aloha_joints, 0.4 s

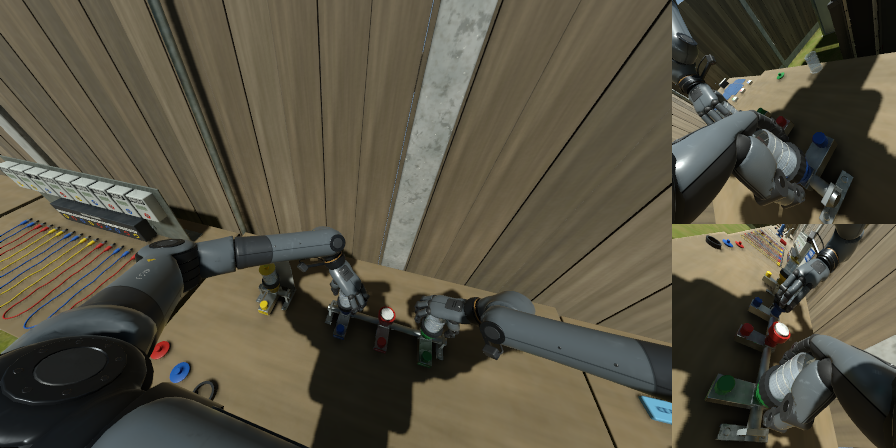R joints 58 71 -96 112 84 -18 -24, 475 -169 116, 2 0 -100, 33 94 0, 66, tips 17 5 124, 27 88 125, 6 88 125, -16 88 121. L joints 45 47 -64 92 101 -65 -77, 476 97 116, 0 0 -100, 45 89 -1, 66, tips 17 -5 124, 27 -88 125, 6 -88 124, -16 -88 121. Torso joints 838. Base. Camera 129 23 778, 70 21 -68, 29 -96 0
[0.791, 0.828, -1.123, 1.614, 1.755, -1.127, -1.350, 0.69, 0.017, -0.005, 0.124, 0.027, -0.088, 0.125, 0.006, -0.088, 0.124, -0.016, -0.088, 0.121, 1.014, 1.238, -1.667, 1.961, 1.468, -0.313, -0.417, 0.69, 0.017, 0.005, 0.124, 0.027, 0.088, 0.125, 0.006, 0.088, 0.125, -0.016, 0.088, 0.121, 0.838, 0.000, 0.000, 0.000]

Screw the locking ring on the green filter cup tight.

[0.702, 0.943, -1.128, 1.791, 1.583, -0.849, -0.913, 0.69, 0.017, -0.005, 0.124, 0.027, -0.088, 0.125, 0.006, -0.088, 0.124, -0.016, -0.088, 0.121, 0.902, 1.138, -1.381, 1.788, 1.904, -0.725, -1.167, 0.69, 0.017, 0.005, 0.124, 0.028, 0.088, 0.125, 0.006, 0.088, 0.125, -0.016, 0.088, 0.121, 0.837, 0.000, 0.000, 0.001]
